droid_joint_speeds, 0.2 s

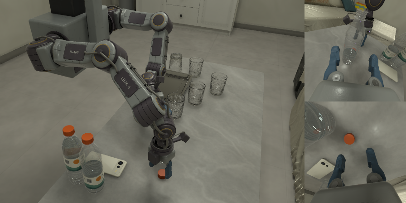R joints 104 -3 -40 57 -53 -38 -39, 499 -301 72, 0 0 -100, 93 -37 0, 52. L joints 99 2 40 97 -34 35 -78, 423 -131 147, 54 -82 -21, -84 -55 0, 72. Torso joints 121. Base. Camera 649 -804 701, -28 77 -58, 93 37 3

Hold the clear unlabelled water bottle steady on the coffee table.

[0.00, 0.00, 0.00, 0.00, 0.00, 0.00, 0.00, 0.28, -0.05, -0.05, 0.02, -0.12, 0.04, -0.04, 0.05, 0.00, 0.000, 0.000, 0.000, 0.00]
